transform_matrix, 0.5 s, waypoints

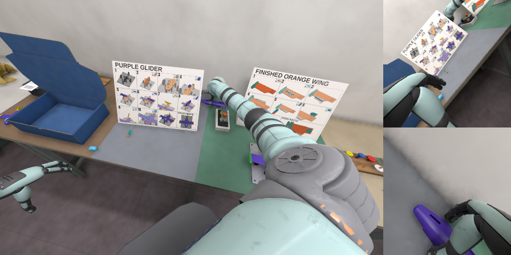R 593 -549 813, -1 1 -100, 68 -73 -2, 61, tips 13 2 104, 18 76 105, 3 77 105. L 400 190 967, 0 0 -100, -64 77 0, 81, tips 13 14 101, 18 -93 102, 3 -94 103. Base. Head -34 46. Camera 114 -45 1382, 50 -39 -78, -55 -83 6
right matrix: 0.731 0.682 -0.009 0.593 0.682 -0.731 0.014 -0.549 0.003 -0.016 -1.000 0.813; gripper: 0.061; thumb: 0.013 0.002 0.104; index: 0.018 0.076 0.105; middle: 0.003 0.077 0.105
left matrix: -0.770 -0.638 -0.002 0.400 -0.638 0.770 -0.001 0.190 0.002 0.000 -1.000 0.967; gripper: 0.081; thumb: 0.013 0.014 0.101; index: 0.018 -0.093 0.102; middle: 0.003 -0.094 0.103
base: 0.000 0.000 0.000
head: -0.589 0.803

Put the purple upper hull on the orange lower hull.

right matrix: 0.732 0.682 -0.010 0.593 0.682 -0.731 0.016 -0.549 0.003 -0.019 -1.000 0.812; gripper: 0.045; thumb: 0.013 0.012 0.104; index: 0.018 0.067 0.105; middle: 0.003 0.069 0.105
left matrix: -0.770 -0.638 -0.003 0.400 -0.638 0.770 -0.001 0.190 0.003 0.001 -1.000 0.967; thumb: 0.012 0.015 0.101; index: 0.018 -0.094 0.102; middle: 0.004 -0.094 0.103
